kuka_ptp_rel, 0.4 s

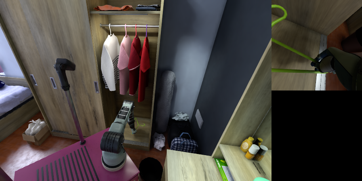R joints -44 88 3 73 -39 28 153, 734 371 201, -7 38 -92, 29 -88 -39, 0, tips 12 47 100, 21 41 104, 4 34 99, -9 37 47, -18 35 43. Camera 54 -645 1588, 50 70 -51, 82 -57 1

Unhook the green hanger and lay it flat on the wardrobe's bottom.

PTP_REL {A1 -0.88, A2 8.94, A3 0.89, A4 -13.99, A5 -1.01, A6 2.83, A7 -2.60}
SET_thumb({thumb_x 1.6, thumb_y 4.6, thumb_z -4.1})
SET_index({index_x 0.5, index_y 2.2, index_z 1.5})
SET_middle({middle_x -0.1, middle_y -2.4, middle_z -1.1})
